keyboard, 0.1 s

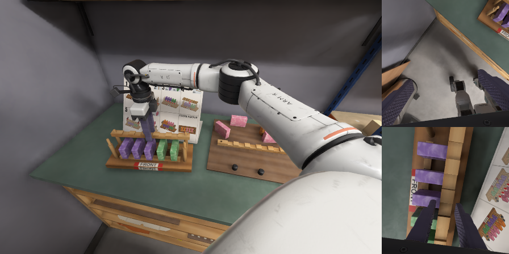R -170 414 448, -1 100 0, 6 0 100, 38. L -415 129 121, 0 100 0, 81 0 59, 128. Base. Head -36 40. Camera 533, 0 64 77, 100 0 0

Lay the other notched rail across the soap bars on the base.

R> a1 r2
